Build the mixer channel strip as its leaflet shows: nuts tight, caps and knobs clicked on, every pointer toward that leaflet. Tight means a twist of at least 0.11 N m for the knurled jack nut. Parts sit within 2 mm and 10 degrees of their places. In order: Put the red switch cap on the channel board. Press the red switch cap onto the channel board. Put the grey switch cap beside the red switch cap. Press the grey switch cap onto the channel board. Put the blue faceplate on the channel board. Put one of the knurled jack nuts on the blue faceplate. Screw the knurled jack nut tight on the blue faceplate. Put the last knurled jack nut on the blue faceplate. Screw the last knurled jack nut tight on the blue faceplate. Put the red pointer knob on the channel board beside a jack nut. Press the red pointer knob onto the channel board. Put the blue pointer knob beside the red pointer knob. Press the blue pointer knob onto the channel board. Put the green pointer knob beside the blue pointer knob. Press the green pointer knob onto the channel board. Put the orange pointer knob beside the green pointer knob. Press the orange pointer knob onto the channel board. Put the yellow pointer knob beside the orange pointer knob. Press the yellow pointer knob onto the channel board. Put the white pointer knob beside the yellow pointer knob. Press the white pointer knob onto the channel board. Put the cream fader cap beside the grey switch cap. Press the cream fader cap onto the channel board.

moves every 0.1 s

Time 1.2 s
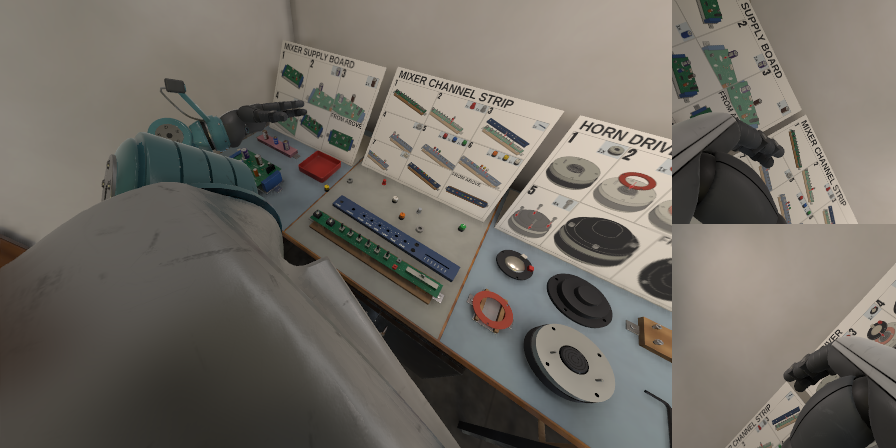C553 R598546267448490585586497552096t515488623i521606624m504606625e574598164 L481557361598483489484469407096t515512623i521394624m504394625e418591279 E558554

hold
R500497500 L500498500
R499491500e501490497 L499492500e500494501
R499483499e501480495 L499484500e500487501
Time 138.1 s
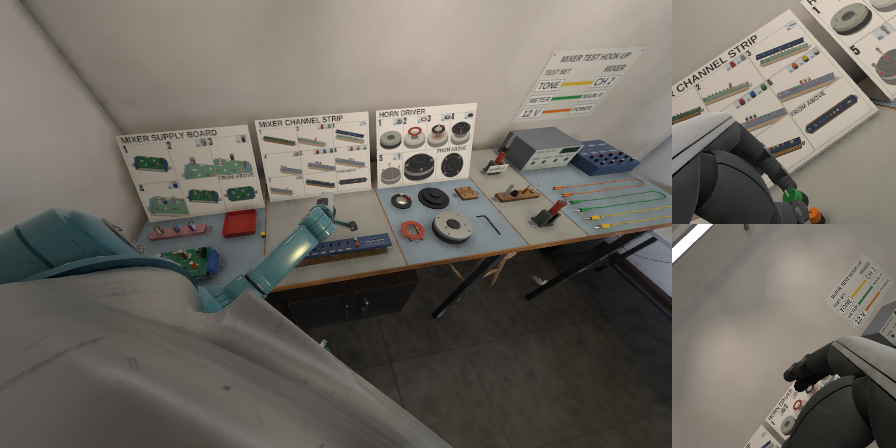C549 R622548268419490558558498581096t515488623i521606624m504606625e603590174 L500638378516591538511536407002t516464624i516439625m507455563e444611284 E535550

L497496491496500501500
L495493480491500503500
L492491467486499505500
L490490458482499507500
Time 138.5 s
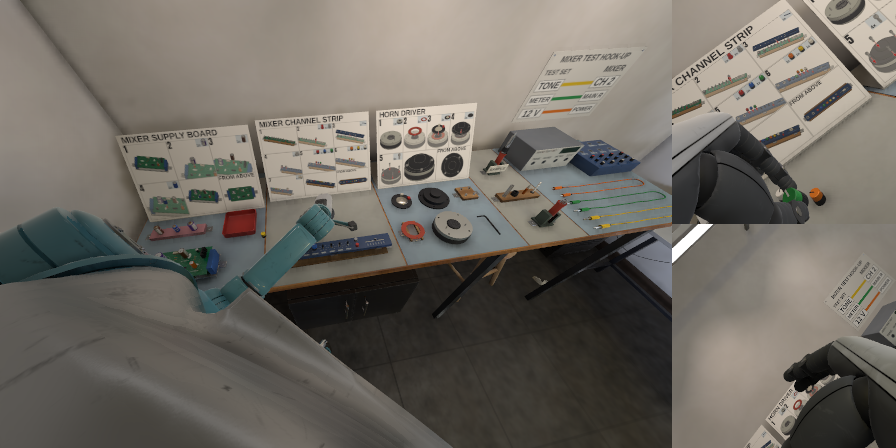C549 R622548268419490558558497581096t515488623i521606624m504606625e603590174 L499637372513595530511529405002t516464624i516439625m507455563e443611282 E535550

L490494454480499508500
L490501456480499508500
L493509468485499506500
L496513481491499503500e498500496
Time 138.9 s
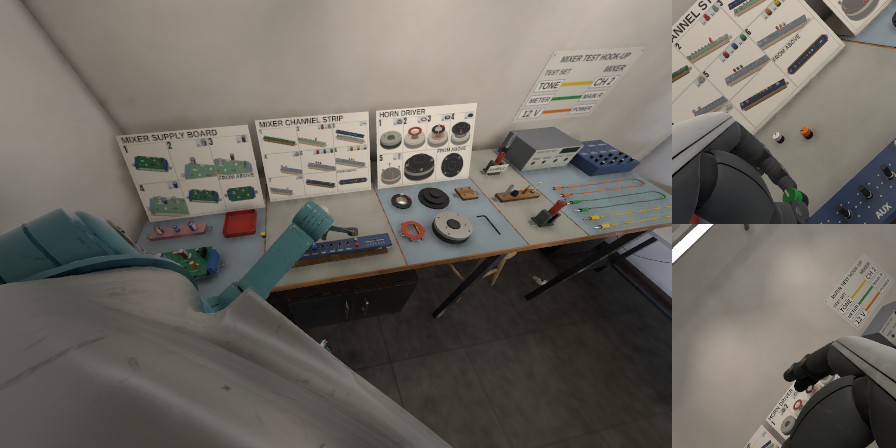C549 R622548268419490558558497581096t515488623i521606624m504606625e603590175 L493636352502600502510502401002t516464624i516439625m507455563e444612279 E535550

L498513491496500502500e497500498
L499509497498500501500
L500505500
hold
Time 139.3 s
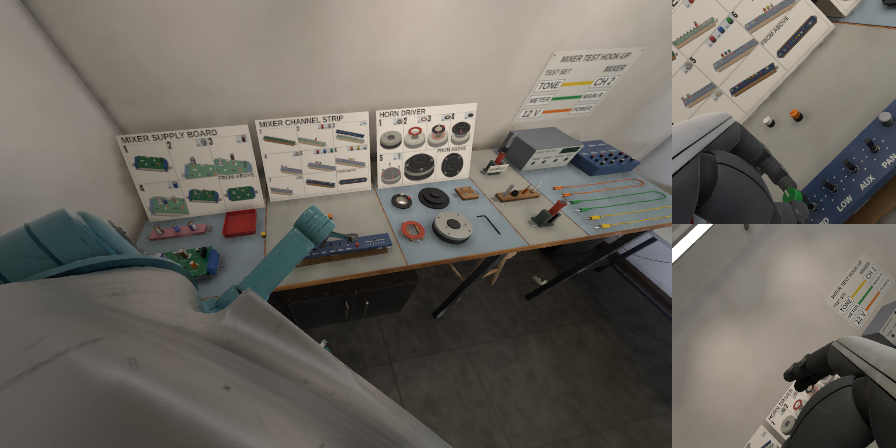C549 R622548268419490558558498581096t515488623i521606624m504606625e603590174 L493640349500600498511498401002t516464624i516439625m507455563e443612278 E535550

hold
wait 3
L500499500
hold
hold
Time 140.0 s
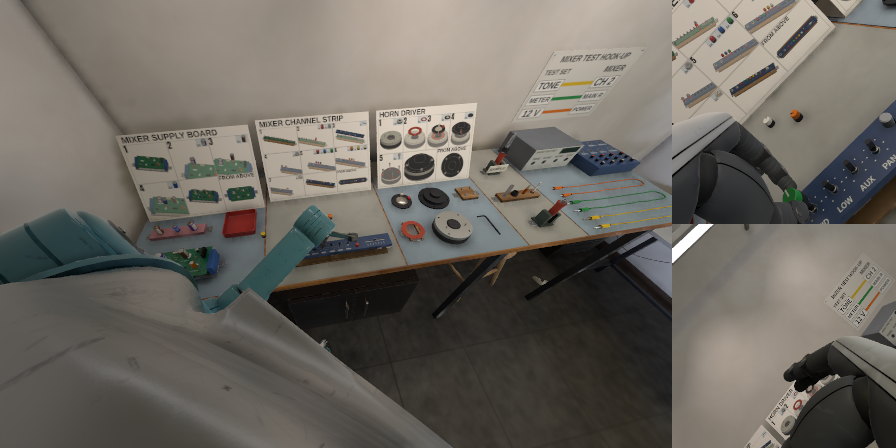C549 R622548268419490558558497581096t515488623i521606624m504606625e603590174 L493640349500600498511498401002t516464624i516439625m507455563e443612279 E535550

hold
L500502500502504501500
L500503499504507501500
L500503499503506500500
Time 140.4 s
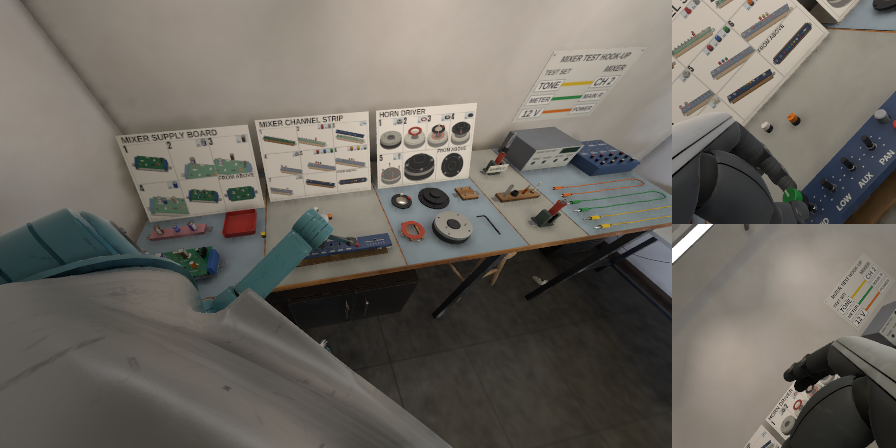C549 R622548268419490558558497581096t515488623i521606624m504606625e603590174 L493641349499600502505502400002t516464624i516439625m507455563e441612278 E535550

L500503500
L500504500
L500504500
hold
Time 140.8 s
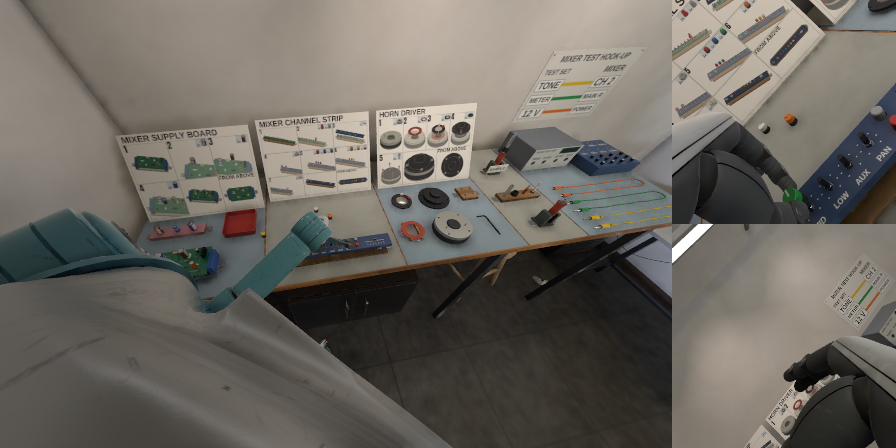C549 R622548268419490558558497581096t515488623i521606624m504606625e603590174 L493642349500600502503502400002t516464624i516439625m507455563e440612277 E535550

hold
hold
L500503500500503500500
L500505500500506500500
L499505500
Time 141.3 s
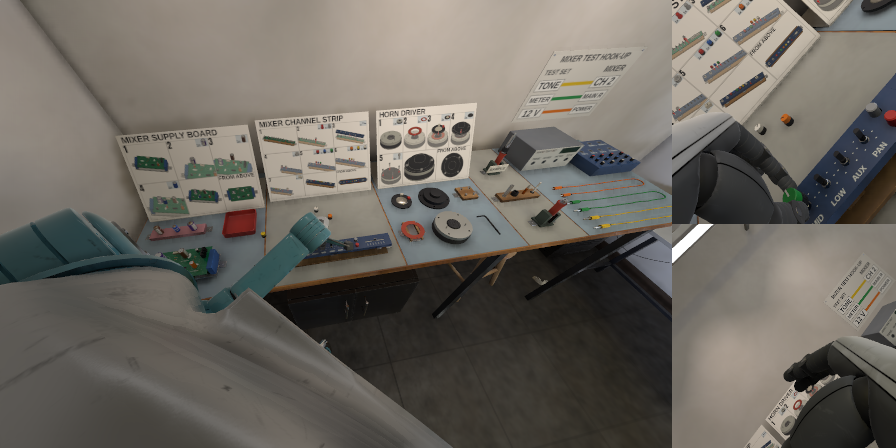C549 R622548268419490558558497581096t515488623i521606624m504606625e603590174 L493643349500600502499502400002t516464624i516439625m507455563e438611277 E535550

L499504500500502500500
hold
hold
L500500500t502492498m500500499
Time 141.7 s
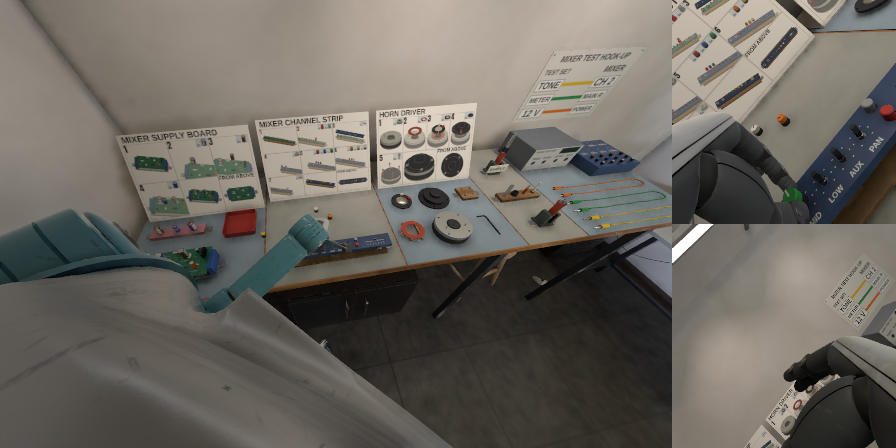C549 R622548268419490558558497581096t515488623i521606624m504606625e603590174 L493644349500600502497502400002t516464624i516439625m507455563e438611277 E535550

hold
Lt501494499i501507498
Lt499498499i500502499m500500501
Lt499500500i500499500m500500501
